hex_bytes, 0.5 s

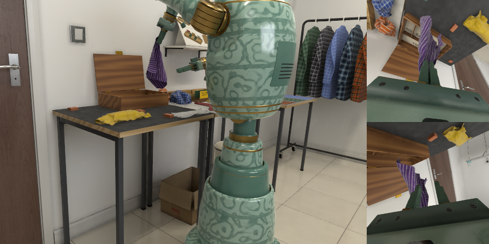R -18 70 1582, -93 31 -21, 22 0 -98, 34. L -133 -80 1603, -39 91 17, -40 0 -92, 2. Base. Camera 1094, 1 22 98, 100 -4 0

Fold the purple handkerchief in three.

7E781982B85E7F2811B157E17E98137A2804738F90800800800
